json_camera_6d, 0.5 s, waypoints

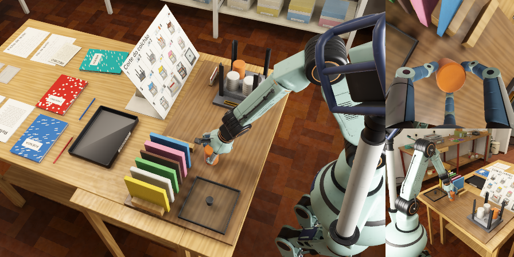R 71 88 1402, -27 42 87, 33 -80 49, 51, tips 0 -33 146, 28 16 146, -30 17 146. Base. Camera 1257, -6 -59 -80
{"arm": {"position": [0.071, 0.088, 1.402], "rotation": [-0.904, -0.420, -0.078, 0.331, -0.804, 0.493], "gripper": 0.051, "thumb": [0.000, -0.033, 0.146], "index": [0.028, 0.016, 0.146], "middle": [-0.030, 0.017, 0.146]}, "base": [0.000, 0.000, 0.000]}

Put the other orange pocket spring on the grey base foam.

{"arm": {"position": [0.091, 0.001, 1.379], "rotation": [-0.860, -0.510, -0.016, 0.453, -0.778, 0.435], "gripper": 0.034, "thumb": [0.000, -0.026, 0.144], "index": [0.018, 0.010, 0.143], "middle": [-0.019, 0.011, 0.143]}, "base": [0.000, 0.000, 0.000]}
